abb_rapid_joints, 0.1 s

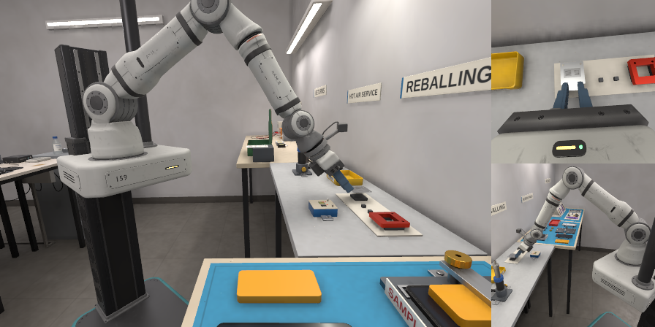R joints -33 51 100 -25 -10 -161, 629 384 843, 48 39 -78, 64 -77 1, 18. Torso joints 525. Camera 846 -276 1056, -66 72 -21, 75 67 -3
MoveAbsJ [-32.7,50.5,99.9,-24.8,-9.7,-161.1], vmax, fine, tool0;
g_MoveTo 17.6;
Set_torso [525.4];

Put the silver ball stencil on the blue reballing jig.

MoveAbsJ [-30.9,47.4,104.4,-27.6,-11.2,-159.9], vmax, fine, tool0;
g_MoveTo 14.8;
